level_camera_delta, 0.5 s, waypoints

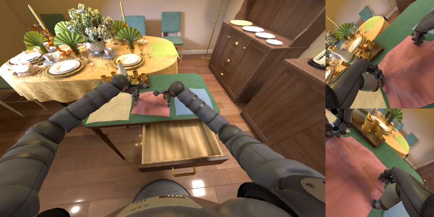R 30 535 512, 0 100 0, -23 0 97, 62, tips 15 8 124, 21 85 125, 4 86 125, -13 86 121, -28 89 109. L -169 490 501, -1 100 0, -6 0 -100, 0, tips 19 -44 123, 22 -57 124, 6 -45 125, -10 -43 56, -22 -42 51. Base. Head -6 50. Camera 1349, 0 76 64, 100 0 0

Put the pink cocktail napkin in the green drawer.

R500503500500500500484t500501500i500486500m500484500r500486500l500484500 L500500501t500476488i499509497m498511493r500500500l500501501 B500500500 E500500
